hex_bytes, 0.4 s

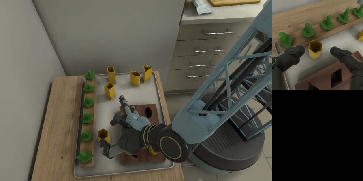R -78 582 238, -68 66 32, 40 -4 92, 55, tips 0 -40 175, 30 125 157, 0 38 178, -30 125 157. Camera 709, 2 81 58, 100 -2 0

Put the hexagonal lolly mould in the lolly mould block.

8397C191575080689DA2D800800800800800800800800800800800800
